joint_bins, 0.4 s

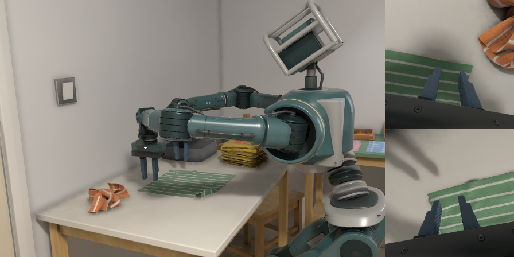R joints 97 15 -97 72 -83 88 -36, 539 -56 843, 1 -1 -100, -100 -4 -1, 31. L joints 100 36 -101 84 -82 86 -43, 530 198 839, 0 1 -100, 100 3 0, 31. Torso joints 251. Base. Camera -162 1244 1237, 44 -88 -19, -90 -44 -4

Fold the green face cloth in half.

120 115 127 96 127 125 109 71 119 117 127 103 126 124 118 72 128 128 128 128
